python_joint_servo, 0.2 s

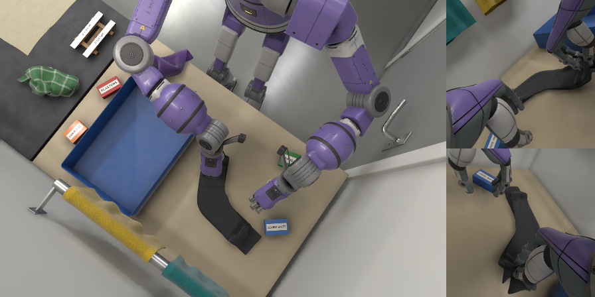R joints 96 3 -102 80 62 -68 65, 458 111 65, -30 -12 -95, 89 32 -32, 0, tips 15 38 124, 22 52 126, 4 51 125, -13 47 122. L joints 33 50 -15 104 55 -64 -3, 489 292 84, 0 -1 -100, -92 39 0, 40, tips 15 -19 124, 21 -75 125, 4 -75 125, -12 -75 122. Torso joints 483. Base. Camera 581 199 1302, -13 -7 -99, -47 88 0
right.servo_j([1.683, 0.056, -1.772, 1.397, 1.083, -1.186, 1.130])
right.gripper.move(0.000)
right.move_thumb(0.015, 0.038, 0.124)
right.move_index(0.022, 0.052, 0.126)
right.move_middle(0.004, 0.051, 0.125)
right.move_ring(-0.013, 0.047, 0.122)
left.servo_j([0.579, 0.870, -0.256, 1.812, 0.954, -1.120, -0.052])
left.gripper.move(0.040)
left.move_thumb(0.015, -0.019, 0.124)
left.move_index(0.021, -0.075, 0.125)
left.move_middle(0.004, -0.075, 0.125)
left.move_ring(-0.012, -0.075, 0.122)
torso.move(0.483)
base.move(0.000, 0.000, 0.000)

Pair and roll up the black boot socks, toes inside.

right.servo_j([1.670, -0.053, -1.743, 1.144, 1.235, -1.237, 0.923])
right.move_thumb(0.019, 0.069, 0.109)
right.move_index(0.019, 0.033, 0.117)
right.move_middle(0.005, 0.043, 0.121)
